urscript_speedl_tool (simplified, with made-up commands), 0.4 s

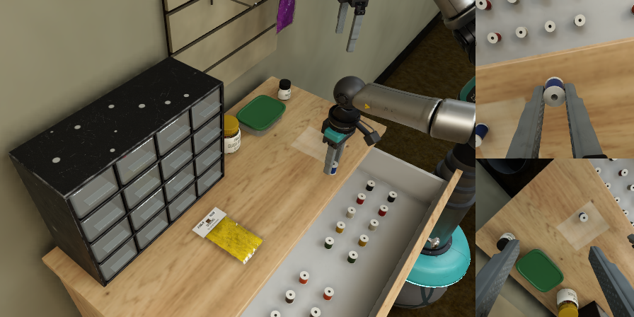R 280 527 946, 0 100 0, 13 0 -99, 80. L 249 753 712, 1 100 0, -68 0 -73, 22. Camera 972, 1 72 70, 100 -2 0

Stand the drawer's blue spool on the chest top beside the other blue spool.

right: speedl(in_tool([0.000, 0.000, 0.000, 0.00, 0.00, 0.00]), a=5)
right: rq_move(0)
left: speedl(in_tool([-0.175, -0.125, -0.005, 0.00, 0.00, -0.02]), a=5)
left: rq_move(195)
